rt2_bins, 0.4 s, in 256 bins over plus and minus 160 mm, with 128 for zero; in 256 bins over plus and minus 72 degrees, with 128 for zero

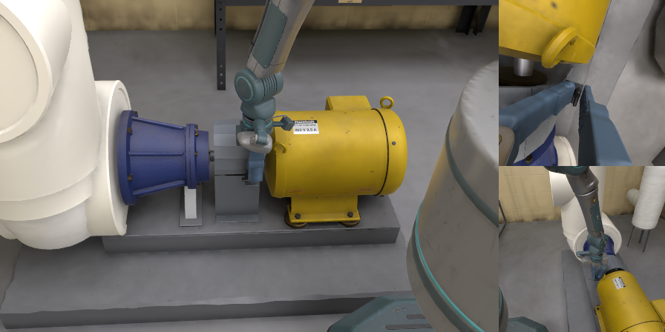R 486 339 314, -1 -1 -100, -100 -1 1, 14. Camera -378 422 1095, 75 -6 -66, -5 -100 3

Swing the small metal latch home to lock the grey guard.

0 131 128 127 128 128 128 255
